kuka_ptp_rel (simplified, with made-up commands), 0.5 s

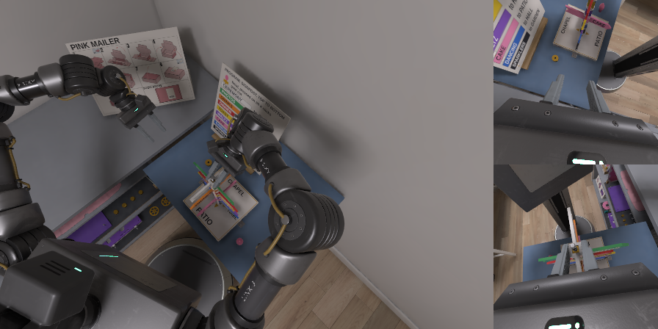R joints 131 13 -131 90 -28 83 -145, 436 -76 285, -65 27 -71, 37 93 0, 22. L joints 123 40 -115 98 -53 48 -122, 518 190 244, -15 -55 -82, -97 25 1, 44. Torso joints 600. Base. Camera 264 -250 961, 36 14 -92, 40 -91 2

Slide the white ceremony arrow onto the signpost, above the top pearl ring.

R: PTP_REL {A1 -0.08, A2 -0.03, A3 -0.04, A4 -0.05, A5 0.01, A6 0.06, A7 -0.03}
R: GRIP(39.0)
